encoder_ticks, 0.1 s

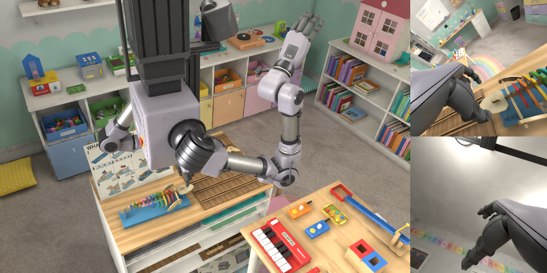R joints 57 6 132 -152 57 -170, 461 -76 964, 87 49 4, -2 -3 100, 96, tips 15 -12 123, 26 105 124, 5 106 125, -16 106 122, -40 102 103. L joints -46 3 130 39 -76 -82, 126 178 156, 0 0 -100, -22 98 0, 44, tips 15 -6 124, 24 -87 126, 5 -44 74, -11 -40 66, -27 -38 59. Torso joints 688. Base. Camera -214 -927 1388, 29 72 -64, 93 -36 2
2701,2114,3548,321,2700,115,96,15,-12,123,26,105,124,5,106,125,-16,106,122,-40,102,103,1528,2084,3528,2489,1178,1117,44,15,-6,124,24,-87,126,5,-44,74,-11,-40,66,-27,-38,59,688,0,0,2048

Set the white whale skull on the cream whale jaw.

2701,2114,3548,321,2700,115,96,15,-12,123,26,105,124,5,106,125,-16,106,122,-40,102,103,1528,2084,3527,2490,1178,1117,46,15,-4,125,25,-90,126,5,-44,80,-11,-40,65,-27,-38,59,688,0,0,2048
